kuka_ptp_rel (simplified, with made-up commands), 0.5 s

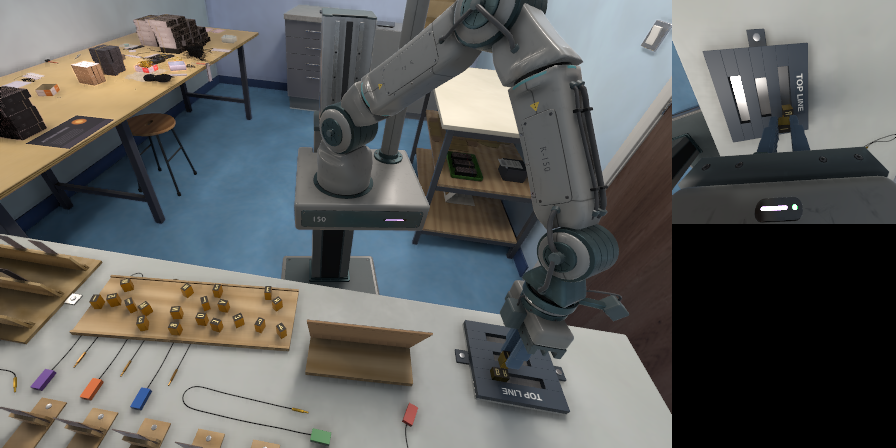R joints -43 39 -18 99 9 36 -55, 555 256 871, 16 -3 -99, 96 -21 16, 16. Torso joints 496. Base. Camera 793 -91 1381, -74 8 -66, 6 100 6

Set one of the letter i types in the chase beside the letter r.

PTP_REL {A1 -0.33, A2 2.50, A3 0.19, A4 -4.18, A5 -0.05, A6 1.66, A7 1.24}
GRIP(0.2)
